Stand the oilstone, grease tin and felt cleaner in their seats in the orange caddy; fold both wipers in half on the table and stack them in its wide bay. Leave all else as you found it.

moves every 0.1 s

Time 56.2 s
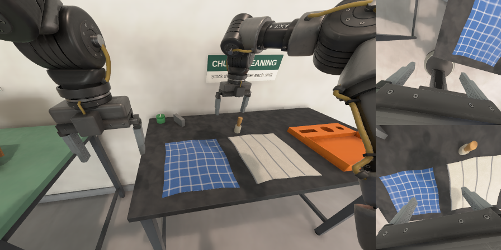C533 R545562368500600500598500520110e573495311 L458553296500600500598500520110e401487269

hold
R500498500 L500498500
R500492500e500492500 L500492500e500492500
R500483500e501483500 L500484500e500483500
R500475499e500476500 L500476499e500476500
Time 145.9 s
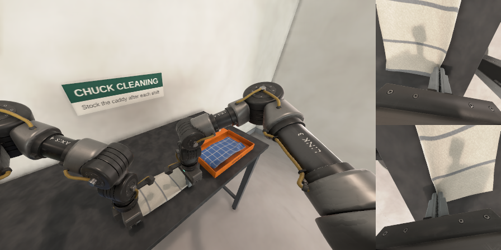C533 R501633328500600500441500581002e555536332 L453633294500600500559500419002e399537300

hold
R500499500
R500495500 L500495500
R500491500 L500491500
hold
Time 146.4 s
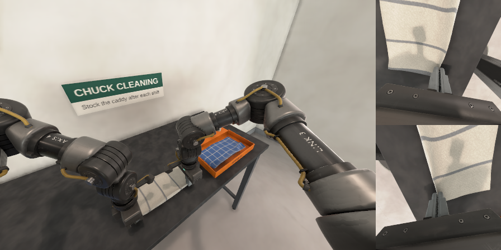C533 R501631328500600500441500581002e555535332 L453631294500600500559500419002e399536299

L500497499
R500499500
hold
hold
R500497500 L500497500
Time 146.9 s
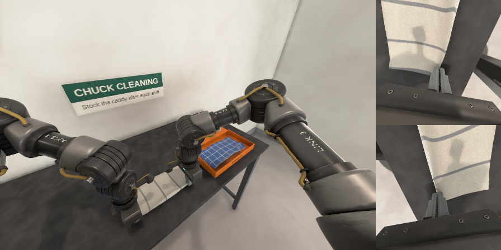C533 R501630328500600500441500581002e555534332 L453630294500600500559500419002e399535299

R498484503 L498483503
R495468506e501475493 L496467506
R493453508e500465489 L494454508
R493447509e501463487 L492448509
R493444509e500463485 L492445510
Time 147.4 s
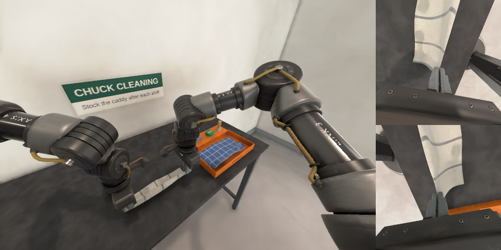C533 R498611332500600501441500581002e555522328 L451611298500600500559500419002e394522293

R493445511e497457480 L493444511e492457473
R495446514e496458478 L497446512e501452471
R498448518e498464479 L502448514e508456474
R507455526500496500500e502475484 L515455519500496500500
R516465535500492500500e503482488 L528464525500491500500
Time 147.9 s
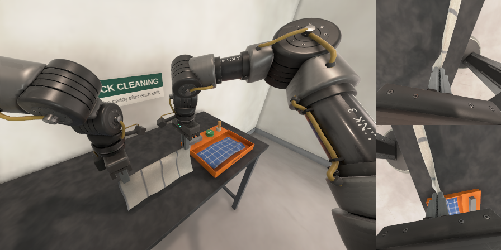C532 R498586342500600500438500578002e555504319 L453586305501600500562500421002e396502281

R524479544500488500500e505490493 L539479529500488501500
R529491547500487500500e504497498 L546490529500487501500
R531497546500487500500 L549498527500487500500
R529499542500488500500 L547499525501488499500
R525500537501489500500 L541500522501489500500
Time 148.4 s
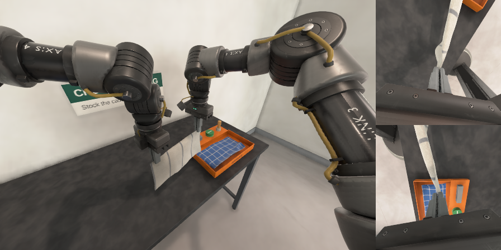C533 R512581363500600499423500564002e555502317 L475581318500600500577500436002e419499288

R521500530501491500500 L533501519501491500500
R513500518501494500500 L520501511501494500500
R505500507 L508500504
hold
L499500499500500499500
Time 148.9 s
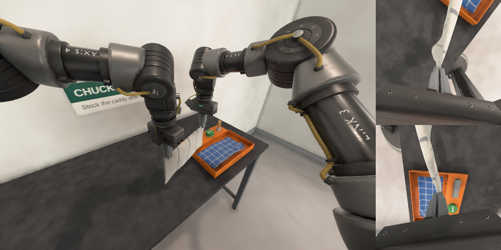C533 R516582370500600500419500558002e555504318 L482581322500600500581501442002e429501291

hold
hold
R501500501 B507500495
B519500486
B533499474
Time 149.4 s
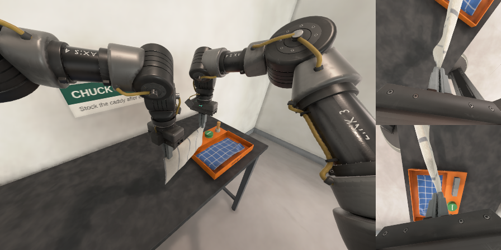C532 R516581370500600501419499558002e554504319 L482581323500600501581500442002e429501291

R501503504 B545498462
B555498455
B562497452
B566497449
R500500500 B565496449
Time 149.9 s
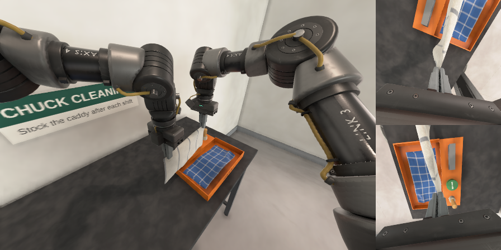C533 R517581370500600500419500558002e554504316 L482582322500600500581500442002e428501286

L501499499 B563497452
B556497458
L501499499 B547498466
B535498474
R499497496 B521499485
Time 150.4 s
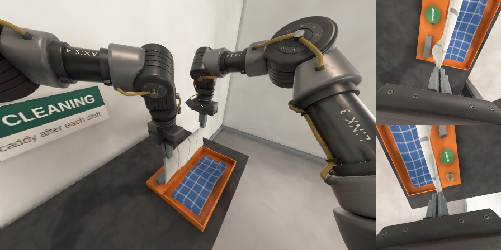C533 R517582369500600500419500558002e555504316 L482582322500600500582500442002e429501288

R498497496 L499498495
hold
hold
hold
hold
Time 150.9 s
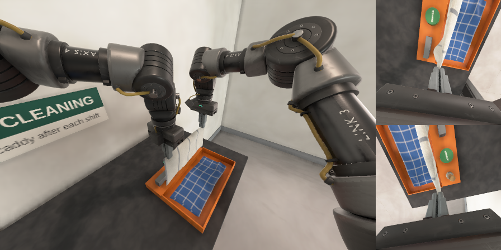C533 R516581370500600500419500558002e555504319 L482582322500600500582500442002e429501291

hold
hold
hold
hold
hold
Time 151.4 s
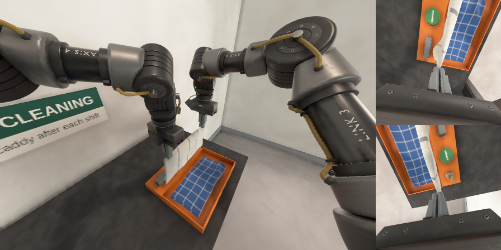C533 R516582370500600500419500558002e555504319 L482582322500600500582500442002e429501291

hold
R497517499500499500500 L498517498e498506504
R496534496 L498535495500499500500e496515510
R503547492 L505548492
R513548490500500500500 L514550489
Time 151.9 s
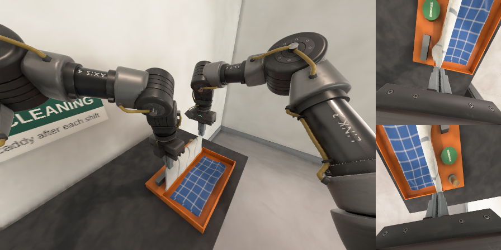C533 R517595368500600500418500557002e558509322 L484596320500600500582500443002e429506294

R525547483 L526548482500500500500
R533542477 L533543477
R536539473e547523506 L536539474
R536537474e545524504 L536538474
R534536476 L534536476
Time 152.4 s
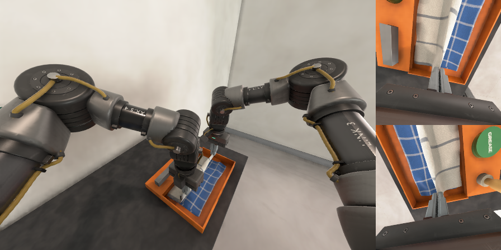C533 R533616357500600501418499557002e579521326 L499617309500600500582500443002e441521302

R531532479 L531532479e534521504
R527527481 L527527481
R522521484500500500518e524517498 L522521484500500500518e523520502
R513512490e515513499 L512513490e512517502
R505506496 L504505497
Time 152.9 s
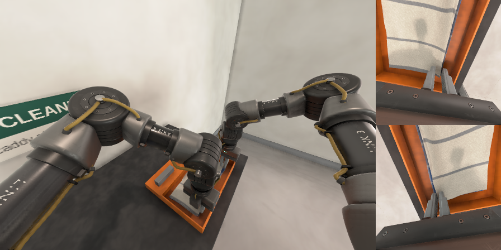C533 R543627349500600500418499557014e592529325 L510628301499600500582500443020e454532304

hold
hold
R499499500
hold
L500500500
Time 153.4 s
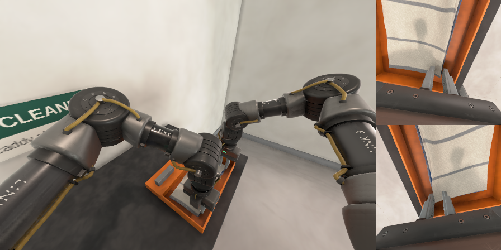C533 R543627349500600500418500557020e592529325 L510628301500600500582500443020e455532304

hold
hold
hold
R500485500 L500486500
R500470500 L500471500
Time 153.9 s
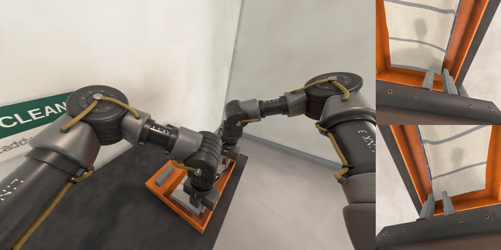C533 R543623349500600500418499557020e593528325 L510624301500600500582500443020e454531303

R501457499 L501458499
R502454497500500500530 L501454497500500500530
R503456498 L503455497
R503462498e502475488 L504460497500500500500e498471487
R503469498 L504466497
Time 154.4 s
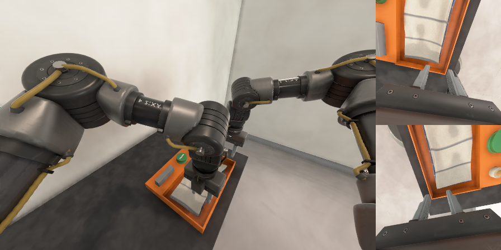C533 R544603349500600501418499557047e595516319 L511603300500600500582500443049e452517299

R503474497 L504472498
R503485497 L502485498
L501494499
hold
hold
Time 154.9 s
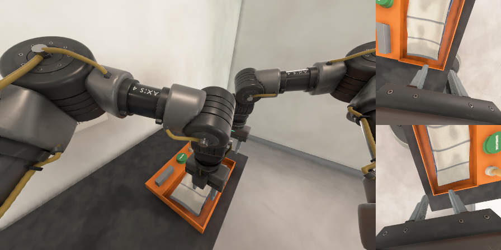C533 R546598348500600500418499557050e596512316 L512598300500600500582500443050e452512296

hold
hold
hold
hold
hold
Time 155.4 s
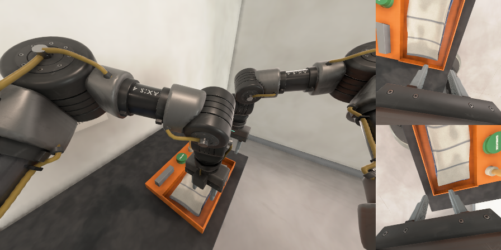C533 R546598348500600500418500557050e596512316 L512598300500600500582500443050e452512296

hold
L500500500
hold
hold
